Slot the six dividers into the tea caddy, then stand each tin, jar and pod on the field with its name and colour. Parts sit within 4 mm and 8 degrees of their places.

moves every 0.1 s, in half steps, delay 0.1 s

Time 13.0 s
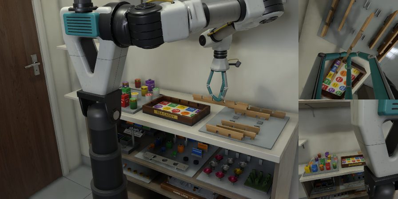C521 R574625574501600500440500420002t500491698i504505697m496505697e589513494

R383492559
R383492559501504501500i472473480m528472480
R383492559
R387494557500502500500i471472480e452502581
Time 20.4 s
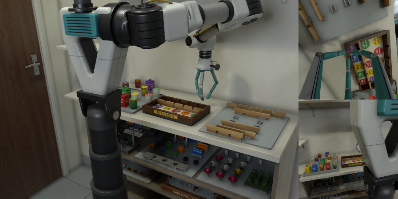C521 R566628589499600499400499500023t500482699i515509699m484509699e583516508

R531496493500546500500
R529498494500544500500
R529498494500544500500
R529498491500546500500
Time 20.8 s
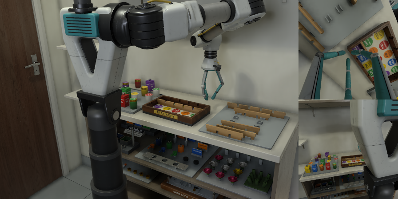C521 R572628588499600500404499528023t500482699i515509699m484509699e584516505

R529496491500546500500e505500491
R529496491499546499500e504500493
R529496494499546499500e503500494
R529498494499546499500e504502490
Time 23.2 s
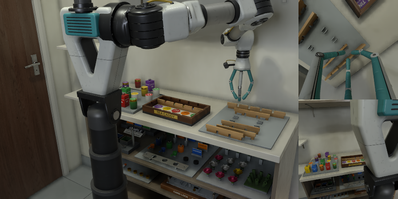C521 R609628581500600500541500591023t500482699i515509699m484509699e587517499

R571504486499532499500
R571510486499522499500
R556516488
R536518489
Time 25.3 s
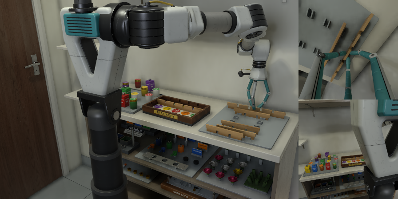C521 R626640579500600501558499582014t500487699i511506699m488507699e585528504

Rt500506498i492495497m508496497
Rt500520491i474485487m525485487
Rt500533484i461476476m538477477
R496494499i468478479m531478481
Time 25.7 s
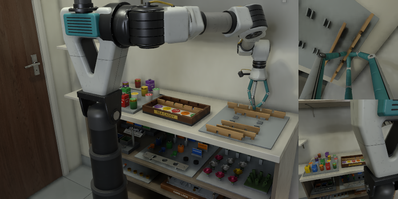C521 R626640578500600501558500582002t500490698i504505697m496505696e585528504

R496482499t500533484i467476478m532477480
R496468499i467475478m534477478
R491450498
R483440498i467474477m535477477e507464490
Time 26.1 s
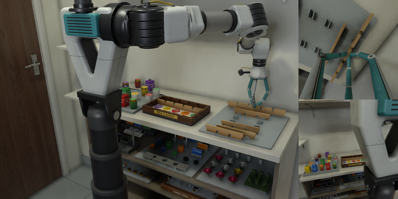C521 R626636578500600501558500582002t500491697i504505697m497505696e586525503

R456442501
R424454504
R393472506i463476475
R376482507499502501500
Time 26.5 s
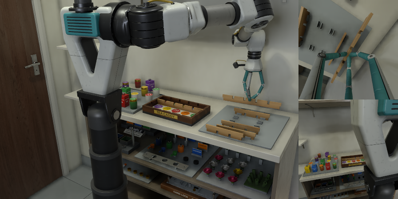C521 R615628579501600501558499582002t500491697i504505697m497505696e588517498

R369488509e504492490
R367490507
R367492507500502500500
R367490507
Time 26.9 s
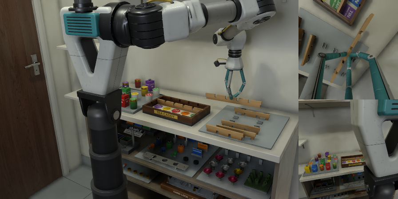C521 R592626581500600500559500581002t500491697i504505697m497505696e588514497

R366490509500504500500e488484522
R366490509e485482529
R366492509
R367492507499502501500
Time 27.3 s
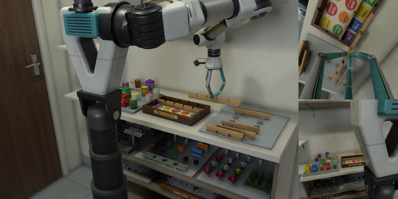C521 R569625583501600500560499580002t500491697i504505697m497505696e585511502

R369492509
R369492509499504501500e474492544
R370494507e469492550
R373494507e465496554
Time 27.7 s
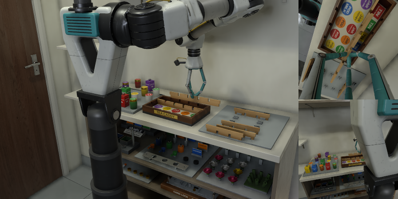C521 R546624585500600500562500579002t500491697i504505697m497505696e580509511

R387500506e467502549
R404506505501500501500e471506541
R432516504
R456520501
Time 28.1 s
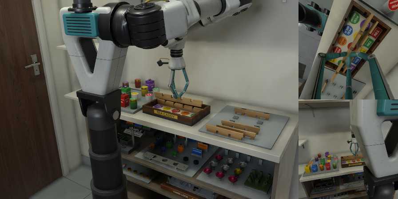C521 R528625586500600500562500579002t500491697i504505697m497505696e575510519

R479522500
R490518499
R496512499
R496506499
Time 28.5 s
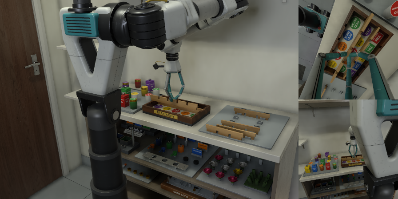C521 R526629586500600500562500579002t500491697i504505697m497505696e574512521

R497502500
hold
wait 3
R497500497501500499500
R496502496501502499500
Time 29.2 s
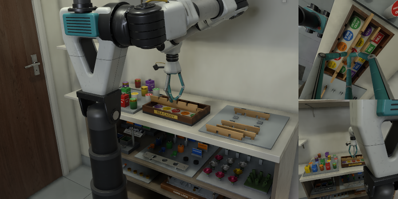C521 R526630586500600500562500579002t500491697i504505697m497505696e574513521

R497506495
R496510496
R497512497501500499500
R497512500
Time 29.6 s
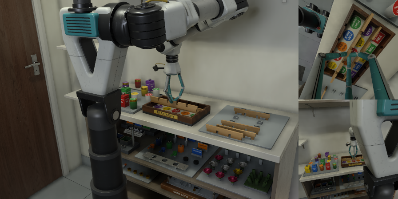C521 R525631586500600501562499578002t500491697i504505697m497505696e574514521

R497512500
R497512500
R499512499
R499512499
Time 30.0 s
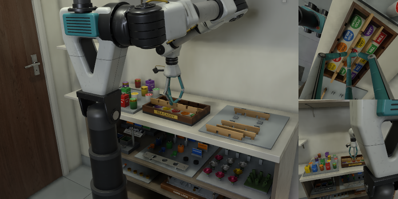C521 R526634586501600501562499578002t500491697i504505697m497505696e574516522

R497512497
R496512499
R497512500
R497510500
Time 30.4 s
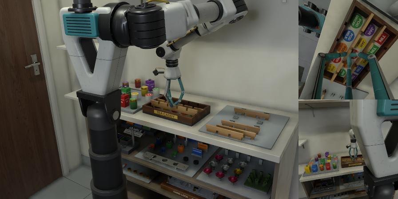C521 R525636586501600501562499578002t500491697i504505697m497505696e573517522

R499510499
R499512499
R499512499
R497508500
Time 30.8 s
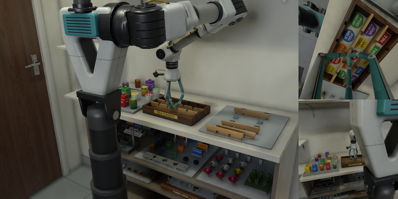C521 R526639586501600501562499578002t500491697i504505697m497505696e573519522

hold
R496502499t500533484i463475475m536476476
hold
hold
R496500499i462475474
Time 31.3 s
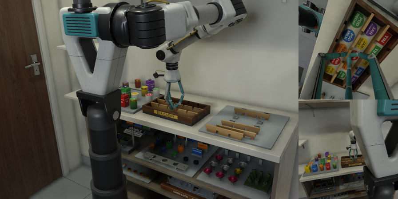C521 R526639586501600501562498578002t500491697i503505697m497505696e573519523

R496498499t500525489i471481482m528481483
Rt500509497i490493496m510493496
Rt500499500i501500500m499500500
Rt500499500
Rt500499500i501500500m499501500
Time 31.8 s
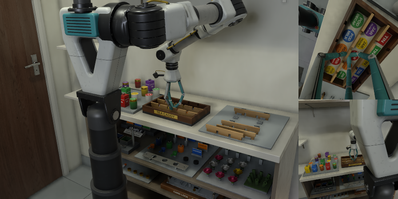C521 R526639586501600501562499578007t500488698i506507698m495507697e573519523

Rt500499500i501500500m499500500
hold
Rt500499499i501500499
R499496499
R499486501e501490499
R501474501t500502500m499500499e503480494
R504458498e508474488
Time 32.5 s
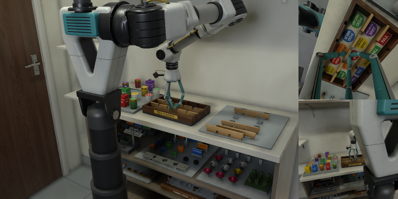C521 R526637586501600501562498578008t500487697i507507697m494507697e573517522

R513452488t500498501i505502501m495502501e517470475
R538450472t500495502i507502502m493502502e533468454
R561466453t500495502i507502502m493501503e544470432
R583478437t500497502e552480418
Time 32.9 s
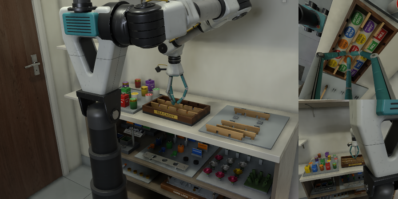C521 R532630582501600502562498578019t500484699i513509699m487509698e578512515

R592488427499498501500t500498501i503500501m497500501e556494405
R598490424e560514388
R598496424499496499500e554520385
R598496424499496499500e546520386
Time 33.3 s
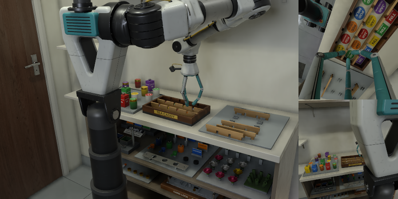C521 R549628569500600501561499579023t500482700i516509699m484509699e588513496

R599494425499496499500e540526380
R599494425499496499500
R598496424
R599494425499496499500
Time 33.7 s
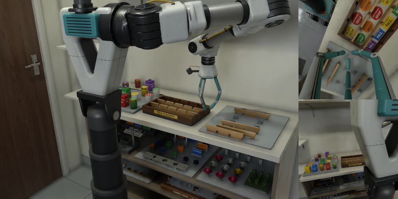C521 R567628555500600501559499580023t500482700i516509699m484509699e594516476

R596494425
R596496425e506520398
R592498427499498499500e501522409
R581506436
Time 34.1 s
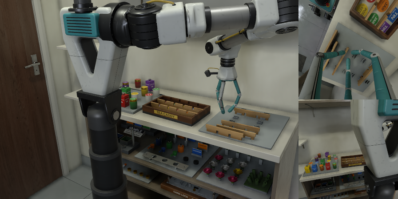C521 R585628542500600501558499581023t500482700i516509699m484509699e595519457

R564512450
R542516468
R524516482
R509514492
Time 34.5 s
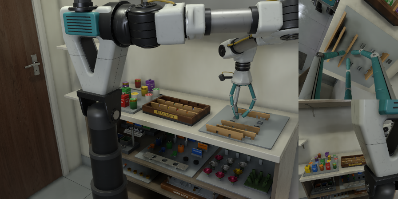C521 R595630534500600500558500582023t500482700i516509699m484509699e595521450

R503510497
hold
hold
hold
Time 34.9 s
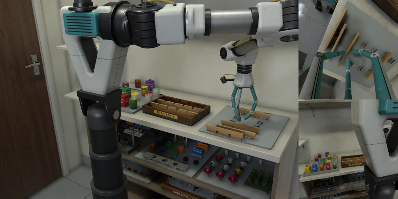C521 R596632534501600500558499582023t500482700i516509699m484509699e595521450

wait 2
R496506499
R496516499
R497526497499500501500
R497530500
R497528500
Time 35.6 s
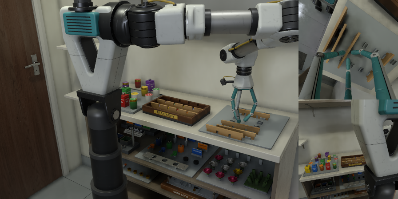C521 R595635534500600500558500582023t500482700i516509699m484509699e595523452

R496520499t500504500i498499500m502499500
R496510499t500506500i496498500m504498500
R497506497t500506500i496498500
Rt500504500i496498500m504498500
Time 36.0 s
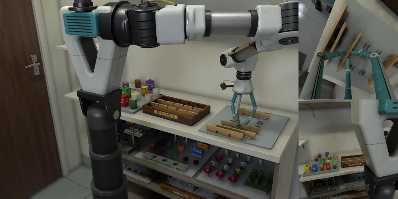C521 R595639534500600500558500582016t500487700i513508699m487508699e595524453

Ri496498500m504498500
R497498500t500515494i483490493m517490493
Rt500528487i469481483m531481483
Rt500530486i470480482m529480482
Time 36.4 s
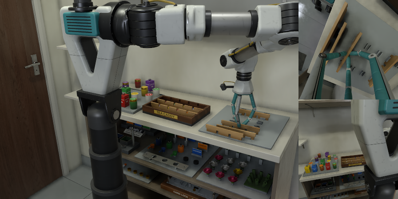C521 R595640534500600500558500582004t500490699i505506698m495506698e595524453

R497494500t500522491i479484488m521484488
R497482500m520484489
R497466500t500521491
R493450505i480484488m519484489
